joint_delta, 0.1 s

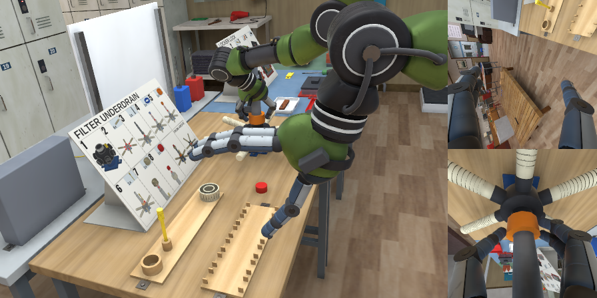R joints 22 16 60 -36 -106 -13, 446 -498 121, 1 -47 -88, 100 1 1, 52, tips 0 -35 145, 12 34 146, -12 34 146. L joints 1 -40 141 0 -84 -1, 356 224 316, 83 1 -56, -56 0 -83, 126, tips 0 75 145, 12 -74 147, -12 -74 147. Torso joints 824. Base. Camera 257 630 590, 24 -86 -45, -97 -22 -10

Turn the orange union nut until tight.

R508385651399680246505t500497500i500502500m500503500 Li500500500m500500500 B500500500
